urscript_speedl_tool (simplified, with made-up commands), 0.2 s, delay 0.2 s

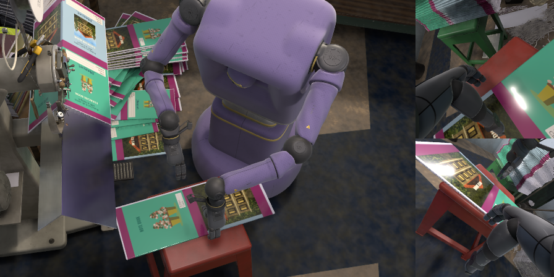R -28 1547 935, -4 99 9, 26 10 -96, 83, tips 17 -11 104, 26 92 107, 7 92 107. L 88 1520 692, -15 91 37, -31 -40 86, 83, tips 17 11 104, 26 -92 107, 7 -92 107. Camera 2089, 5 82 57, 100 -6 0

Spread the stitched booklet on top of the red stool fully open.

right: speedl(in_tool([0.006, -0.017, 0.074, 0.00, 0.00, 0.00]), a=5)
right: rq_move(0)
right: set_thumb([0.000, 0.000, 0.000])
right: set_index([0.000, 0.000, 0.000])
right: set_middle([0.000, 0.000, 0.000])
left: speedl(in_tool([0.082, 0.016, 0.083, 0.00, -0.02, 0.04]), a=5)
left: rq_move(0)
left: set_thumb([0.000, 0.000, 0.000])
left: set_index([0.000, 0.000, 0.000])
left: set_middle([0.000, 0.000, 0.000])
